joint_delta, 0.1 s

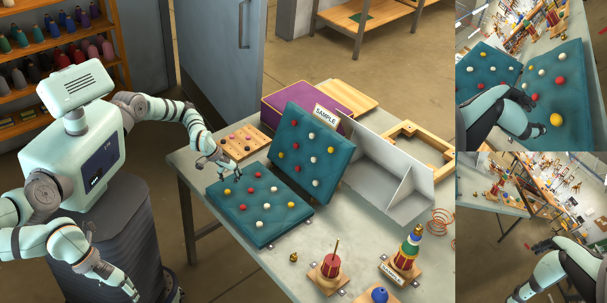R joints 55 120 -35 130 114 -65 60, 404 -354 312, 0 0 -100, 100 0 0, 81, tips 13 -10 103, 18 89 104, 3 90 105. L joints 19 56 -20 135 65 -117 105, 416 286 86, 0 0 -100, -95 -32 0, 35, tips 13 -17 105, 18 -64 106, 4 -64 106. Torso joints 240. Base. Camera 862 -738 1255, -30 67 -68, 92 39 -1

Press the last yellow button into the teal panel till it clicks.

R499498501500499498502500 L462569591501561550447515t500509500i500493499m500494500 B500500500
